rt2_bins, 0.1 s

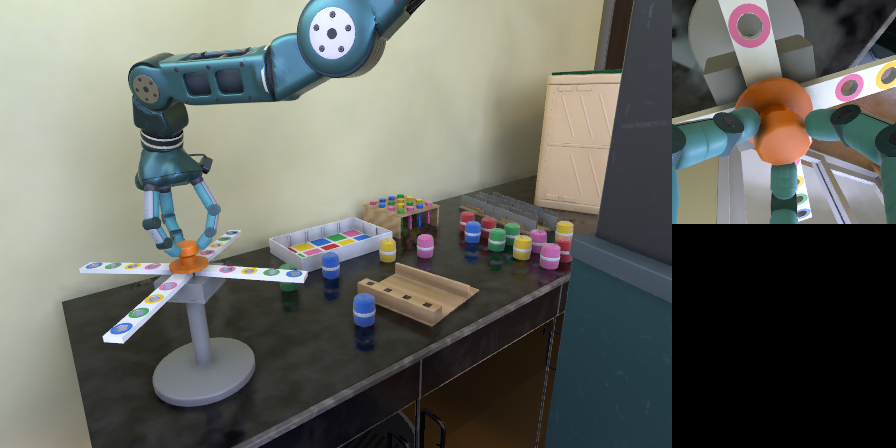R 363 427 238, -24 -10 -97, -90 -36 26, 33, tips 0 -26 152, 21 12 151, -21 12 152. Base. Camera -312 374 475, 91 -26 -32, -29 -96 -4

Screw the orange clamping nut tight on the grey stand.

0 128 129 128 128 128 112 225 128 128 128 129 128 128 128 128 128 128 128 128
